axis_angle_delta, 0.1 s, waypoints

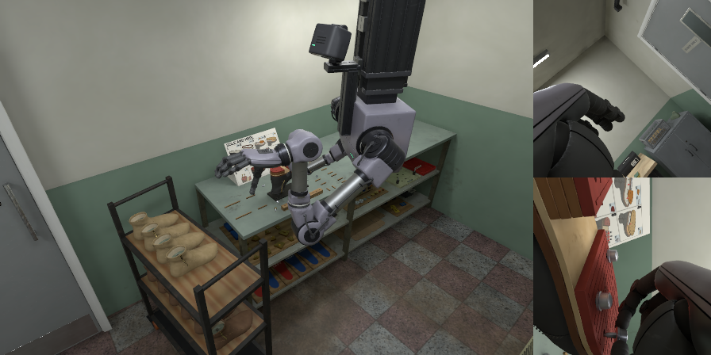R 154 -633 199, -63 -43 -64, 39 -90 22, 4, tips 16 32 109, 22 56 110, 5 44 68, -12 41 60, -27 39 54. L 514 339 734, 63 20 -75, -77 -1 -64, 96, tips 15 12 123, 26 -105 124, 5 -106 125, -16 -106 122, -40 -102 103. Base. Camera 470 1112 1232, -5 -84 -54, -100 8 -3

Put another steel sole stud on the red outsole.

right position: 0.2 0.0 -0.4; rotation: 0.89 -0.22 -0.41 0.3; gripper: 0.0; thumb: 0.1 0.3 -0.1; index: 0.0 -0.3 -0.2; middle: 0.0 0.0 -0.2; ring: 0.0 0.0 0.0; little: 0.0 0.0 0.0
left position: 0.0 0.0 0.0; rotation: -0.43 0.88 0.20 0.2
base: 0.0 0.0 0.0
